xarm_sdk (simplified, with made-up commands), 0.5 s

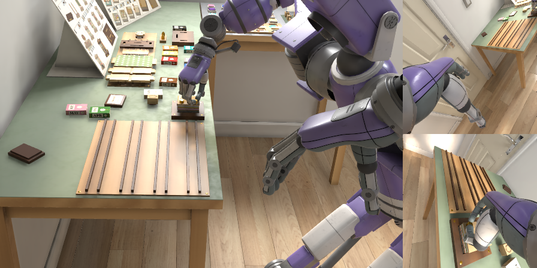R 258 -475 36, 0 0 -100, 83 56 0, 1, tips 17 35 106, 19 57 109, 6 44 70, -10 41 61. L 421 340 322, -1 -1 -100, -67 75 0, 96, tips 15 12 123, 21 -106 124, 4 -106 125, -13 -107 122. Base. Camera 759 738 676, -35 -80 -49, -93 38 4
right.set_servo_cartesian([258.1, -475.3, 35.9, 179.9, 0.0, 124.2])
right.set_gripper_position(12)
right.move_thumb(17.2, 34.5, 106.5)
right.move_index(18.8, 57.3, 109.2)
right.move_middle(6.5, 44.5, 69.8)
right.move_ring(-9.8, 40.7, 61.4)
left.set_servo_cartesian([420.6, 340.3, 322.4, -179.8, -0.6, -138.2])
left.set_gripper_position(850)
left.move_thumb(15.1, 12.0, 123.1)
left.move_index(21.1, -105.7, 124.2)
left.move_middle(4.0, -106.2, 125.3)
left.move_ring(-12.5, -106.9, 121.5)
base.move(0.0, 0.0, 0.0)

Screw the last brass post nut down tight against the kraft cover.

right.set_servo_cartesian([257.5, -475.5, 35.3, 180.0, 0.0, 124.2])
right.set_gripper_position(54)
right.move_thumb(16.3, 31.3, 106.4)
right.move_index(19.3, 61.4, 108.3)
right.move_middle(6.5, 44.5, 69.4)
right.move_ring(-9.9, 41.2, 61.1)
left.set_servo_cartesian([420.6, 340.1, 322.5, -179.8, -0.5, -138.2])
